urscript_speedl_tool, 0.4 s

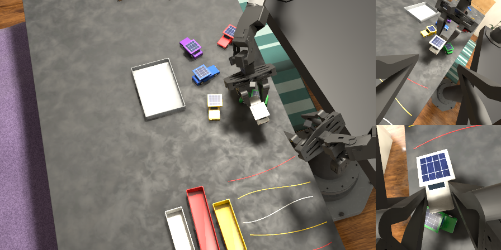R 143 1295 801, 20 83 -52, -94 1 -34, 34. L 236 1203 671, -51 58 64, 74 -9 67, 66. Camera 2202, -4 87 49, 100 5 0

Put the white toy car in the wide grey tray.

speedl(in_tool([-0.119, 0.170, -0.102, -0.13, 0.09, 0.20]), a=5) # right
rq_move(144) # right
speedl(in_tool([-0.003, 0.033, -0.113, 0.27, 0.23, -0.34]), a=5) # left
rq_move(0) # left
